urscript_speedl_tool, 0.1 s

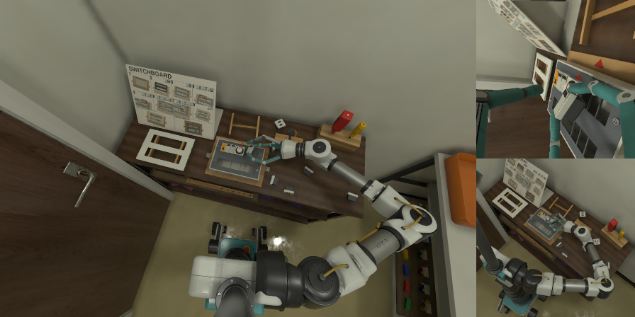R 51 835 374, -90 38 22, 27 88 -40, 45, tips 0 -27 199, 26 14 200, -26 14 200. Base. Camera 955, 0 93 36, 100 1 0

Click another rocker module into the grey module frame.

speedl(in_tool([-0.004, 0.016, 0.033, 0.19, 0.01, -0.54]), a=5)
rq_move(211)
set_thumb([0.000, 0.000, 0.000])
set_index([0.000, 0.000, 0.000])
set_middle([0.010, 0.000, -0.010])
set_base([0.000, 0.000, 0.00])
